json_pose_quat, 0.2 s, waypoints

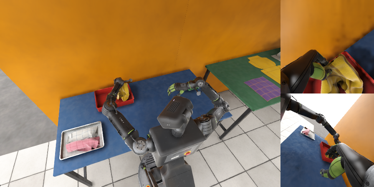R 360 -169 1085, 14 41 -90, 29 85 44, 52, tips 15 13 125, 21 81 125, 4 80 125, -13 81 122, -27 83 109. L 732 198 967, 19 1 -98, -98 3 -19, 0, tips 16 -36 124, 22 -49 125, 6 -47 126, -12 -47 122, -28 -49 109. Base. Camera -243 296 1909, 64 -20 -74, -31 -95 -2
{"right": {"position": [0.360, -0.169, 1.085], "rotation": [0.036, 0.161, 0.961, 0.221], "gripper": 0.052, "thumb": [0.015, 0.013, 0.125], "index": [0.021, 0.081, 0.125], "middle": [0.004, 0.080, 0.125], "ring": [-0.013, 0.081, 0.122], "little": [-0.027, 0.083, 0.109]}, "left": {"position": [0.732, 0.198, 0.967], "rotation": [0.071, -0.693, 0.715, -0.065], "gripper": 0.000, "thumb": [0.016, -0.036, 0.124], "index": [0.022, -0.049, 0.125], "middle": [0.006, -0.047, 0.126], "ring": [-0.012, -0.047, 0.122], "little": [-0.028, -0.049, 0.109]}, "base": [0.000, 0.000, 0.000]}

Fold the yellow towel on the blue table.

{"right": {"position": [0.359, -0.169, 1.085]}, "left": {"position": [0.744, 0.198, 0.947], "rotation": [0.078, -0.692, 0.713, -0.076], "thumb": [0.019, -0.071, 0.107], "index": [0.018, -0.028, 0.114], "middle": [0.005, -0.037, 0.120]}}
